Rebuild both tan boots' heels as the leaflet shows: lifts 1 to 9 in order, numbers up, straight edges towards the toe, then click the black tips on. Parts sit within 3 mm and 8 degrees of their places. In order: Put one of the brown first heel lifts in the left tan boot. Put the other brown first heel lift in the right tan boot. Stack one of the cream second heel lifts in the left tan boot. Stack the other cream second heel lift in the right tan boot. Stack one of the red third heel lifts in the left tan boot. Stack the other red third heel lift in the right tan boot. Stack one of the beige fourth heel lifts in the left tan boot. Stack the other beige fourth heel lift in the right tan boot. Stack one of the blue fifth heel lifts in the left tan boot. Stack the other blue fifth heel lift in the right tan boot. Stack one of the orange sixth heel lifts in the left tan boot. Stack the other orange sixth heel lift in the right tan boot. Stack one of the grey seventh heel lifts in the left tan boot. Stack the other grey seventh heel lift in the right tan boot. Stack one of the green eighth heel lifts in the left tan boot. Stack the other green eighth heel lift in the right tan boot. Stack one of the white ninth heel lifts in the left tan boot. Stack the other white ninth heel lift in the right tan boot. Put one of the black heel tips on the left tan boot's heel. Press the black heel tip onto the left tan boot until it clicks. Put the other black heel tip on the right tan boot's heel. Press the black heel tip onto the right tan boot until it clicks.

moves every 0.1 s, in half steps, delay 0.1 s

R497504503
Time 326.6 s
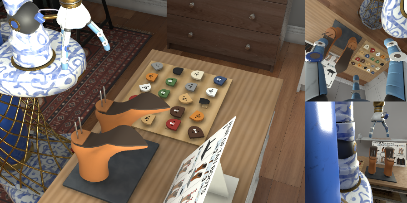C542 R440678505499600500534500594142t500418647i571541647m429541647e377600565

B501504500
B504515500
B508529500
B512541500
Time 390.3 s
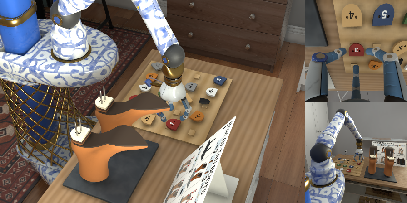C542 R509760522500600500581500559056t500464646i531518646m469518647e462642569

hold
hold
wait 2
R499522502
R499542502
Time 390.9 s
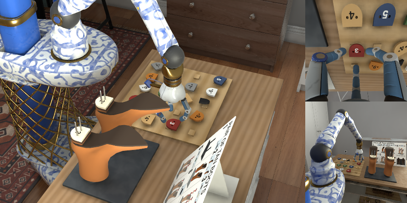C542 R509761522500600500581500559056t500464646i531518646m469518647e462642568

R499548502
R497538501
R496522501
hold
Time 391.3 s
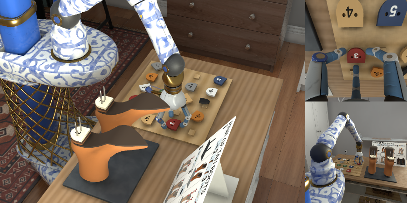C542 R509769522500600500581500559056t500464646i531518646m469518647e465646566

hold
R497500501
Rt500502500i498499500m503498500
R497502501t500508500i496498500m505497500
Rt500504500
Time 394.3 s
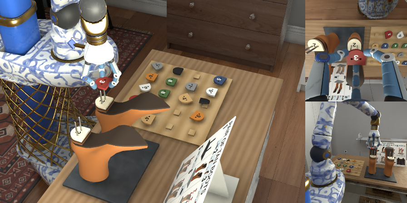C542 R454706503500600500580500560042t500471646i525515646m475514646e423619579

R492510499
hold
hold
hold
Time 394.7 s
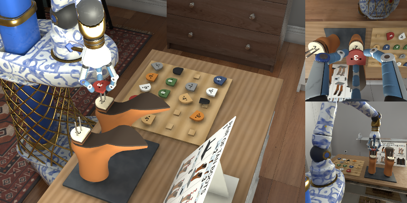C542 R453708502500600500580500560042t500471646i525515646m475514646e423619578

R497502501
R500504500
R500508500
R497510501
R496508501
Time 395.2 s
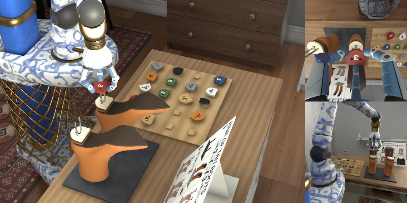C542 R453709502500600500580500560042t500471646i525515646m475514646e423619578

R496506501
R497506501
hold
hold
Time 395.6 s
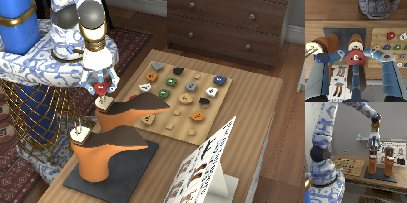C542 R453711502500600500580500560042t500471646i525515646m475514646e423619578

hold
R496522501
R496544501
R497556501499500502500
R497552501
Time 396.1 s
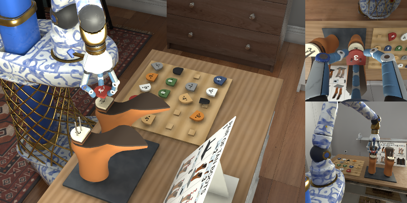C542 R453716502500600500580500560042t500471646i525515646m475514646e425620576

R497536501
R496520501
hold
hold
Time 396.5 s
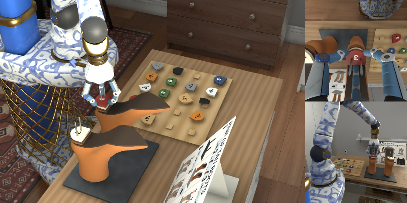C542 R453723502499600500580501560042t500471646i525515646m475514646e427621574

hold
Rt500511496i486493495m515492494
R497500501t500504499i495498499m505497499
Rt500499500i501500500m499500500
Rt500499500i501500500m499500500
Rt500498500i501501500m499501500
R496498501t500498500i502501500m499501500
R496478501t500497500i503502500m497502500
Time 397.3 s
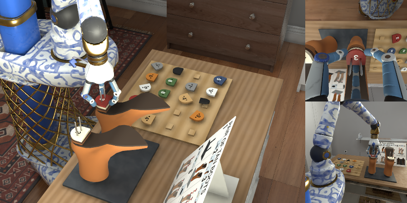C542 R453723502499600499580501560047t500468646i527516646m473515647e427621574

R497452501
R501426504500508500500m497502500
R506412513501516498500t500499500i501501500
R523424538501532498500t500499500
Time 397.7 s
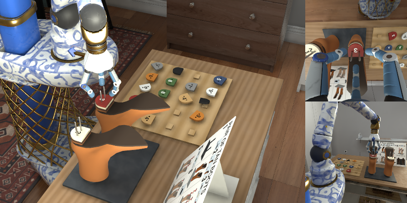C542 R454711503499600499582501557054t500465646i530517646m470517647e424619577

R541450563500546500500i501500500
R556488589502554501500t500499500i501500500
R558520607503560499500
R550546611503562499500
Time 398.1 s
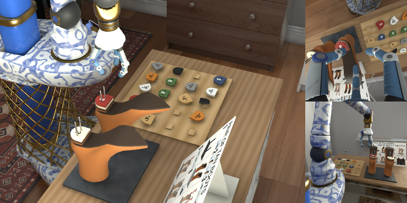C542 R464703518499600499597501526056t500464646i531518646m469518647e418617587

R543564608503562499500
R533582600501562498500
R522596595501562498500
R511606582503558499500
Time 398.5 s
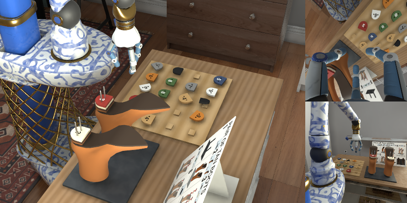C542 R473720542499600499597500475056t500464646i531518646m469518647e415616592

R507614570503552499500
R504620554501538498500
R500622542501524498500e623532471
R498606525501512498500
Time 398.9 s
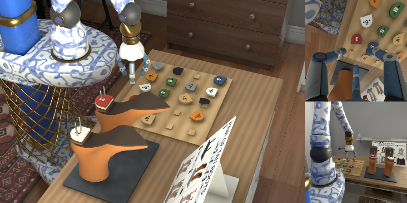C542 R475742554499600500587500450056t500464646i531518646m469518647e424617590

R497586514
R496558505
R497536501
R497520501
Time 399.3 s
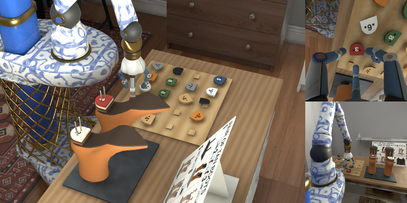C542 R475758556499600500585500447056t500464646i531518646m469518647e440622585

R498512499
hold
hold
hold
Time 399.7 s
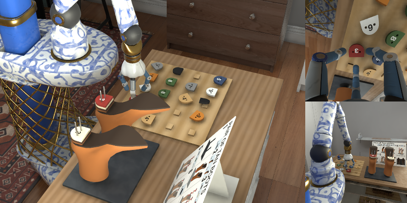C542 R475760556500600500585500447056t500464646i531518646m469518647e442624584

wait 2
R497522501
R497542501
R498546499500498500500
R498538499
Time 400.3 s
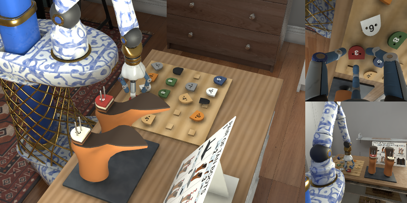C542 R475765557500600500585500447056t500464646i531518646m469518647e446626581

R497522501
hold
hold
hold
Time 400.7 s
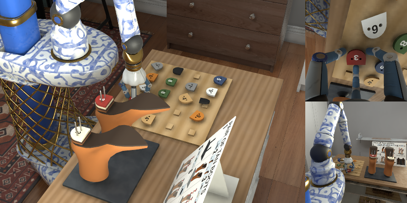C542 R475770557500600500585500448056t500464646i531518646m469518647e450629578

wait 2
R497504501t500505500i496498500m505498500
Rt500509500
R498504499t500504500i496498500m505498500
Rt500504500i496498500m505497500
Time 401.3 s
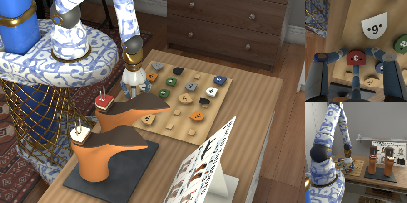C542 R475770557500600500585500448049t500469646i529516646m472516647e450629578

Rt500499500i499500500m500499500
R496498501t500506498i494496498m507496497
R496482501500498500500t500511496i486492495m514492494
R497458501500494500500t500516494i481489492m520489491
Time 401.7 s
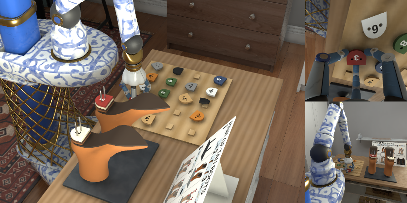C542 R475768556500600500586500448043t500471646i526515646m474515646e449628579

R498426499500488500500
R498400495500480500500
R498382489500472500500t500514495
R498376482500468500500m518488492
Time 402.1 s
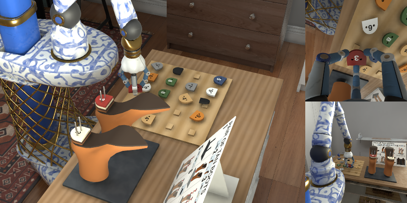C542 R475752556500600500591500458042t500472646i526514646m475515646e438621586

R502374471500464500500
R501376462499462502500
R499382449499460502500
R499388436499460502500
